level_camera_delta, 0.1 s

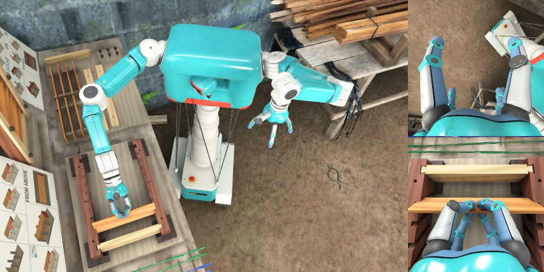R -235 1180 473, 28 72 -63, -83 51 22, 8, tips 0 -11 122, 11 0 123, 0 11 123, -11 0 122. L 294 910 702, 0 100 0, -99 0 10, 126, tips 0 73 123, 73 0 123, 0 -73 123, -73 0 123. Base. Camera 1253, 5 81 58, 100 -6 0

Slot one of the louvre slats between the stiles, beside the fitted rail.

R501504496500500500492t500508496i488498493m500487492r511498494 L500500500
